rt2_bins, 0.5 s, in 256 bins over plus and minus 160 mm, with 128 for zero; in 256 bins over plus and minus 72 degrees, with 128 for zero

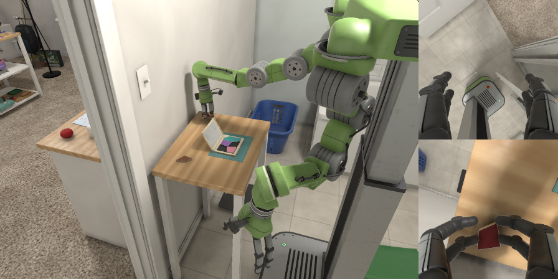R 629 -326 864, -13 -5 -99, -35 94 0, 25, tips 18 -23 129, 18 18 129, -18 25 131, -18 -24 131. L 237 421 926, 20 3 -98, 79 -60 14, 126, tips 18 74 147, 18 -74 147, -18 -74 147, -18 74 147. Base. Camera 130 934 1644, 31 -76 -57, -94 -35 -3

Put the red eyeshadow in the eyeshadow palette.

0 119 132 138 128 128 128 204 128 128 128 128 128 128 128 128 128 128 128 128 128 128 128 128 128 128 0 128 128 128 128 128 128 128 128 128 128 128 128 128 128 128
